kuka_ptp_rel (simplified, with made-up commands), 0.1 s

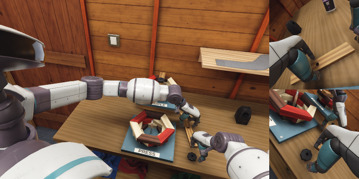R joints 87 69 -99 106 90 -36 -16, 621 -304 54, 0 0 -100, 65 76 0, 39, tips 22 17 153, 21 99 154, 8 54 93. L joints 77 10 -79 68 63 -51 7, 784 -188 34, 0 0 -100, -63 78 0, 30, tips 21 -23 153, 22 -93 155, 9 -55 93. Torso joints 558. Base. Camera 3 -376 839, 63 49 -60, 62 -78 1

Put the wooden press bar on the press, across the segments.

R: GRIP(39.2)
L: PTP_REL {A1 -0.34, A2 -0.07, A3 -0.09, A4 -0.01, A5 -0.36, A6 0.23, A7 0.17}
L: GRIP(30.7)
